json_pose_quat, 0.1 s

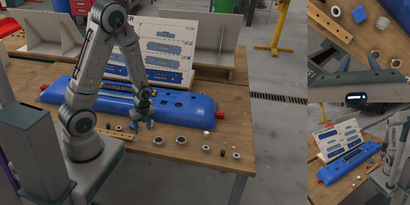R 316 -136 91, 2 3 -100, 80 -60 0, 55. Base. Camera -502 -560 890, 75 33 -57, 41 -91 0
{"arm": {"position": [0.316, -0.136, 0.091], "rotation": [0.009, -0.895, -0.446, -0.016], "gripper": 0.055}, "base": [0.000, 0.000, 0.000]}

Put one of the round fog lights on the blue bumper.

{"arm": {"position": [0.332, -0.134, 0.088], "rotation": [0.029, -0.908, -0.413, -0.063]}}
